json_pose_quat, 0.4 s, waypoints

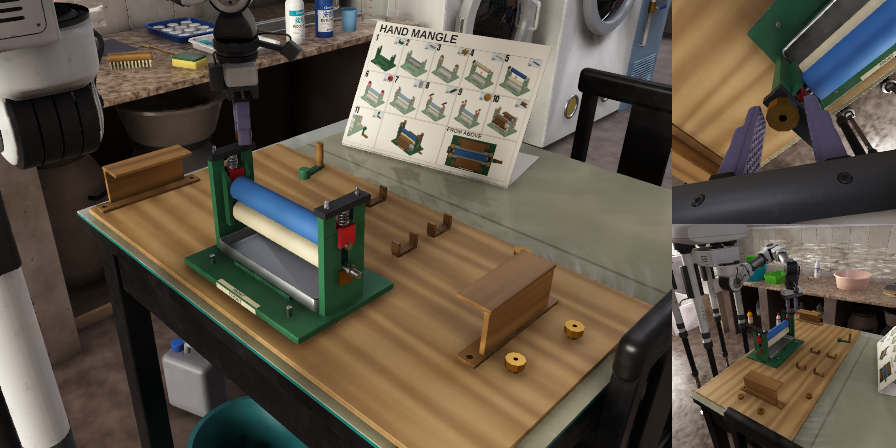R 576 109 217, 0 0 -100, -49 -87 0, 35. Base. Camera 5 -724 609, 59 64 -49, 73 -68 0
{"arm": {"position": [0.576, 0.109, 0.217], "rotation": [0.000, -0.967, 0.255, 0.001], "gripper": 0.035}, "base": [0.000, 0.000, 0.000]}

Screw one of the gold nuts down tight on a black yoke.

{"arm": {"rotation": [-0.001, -0.981, -0.195, 0.001]}}
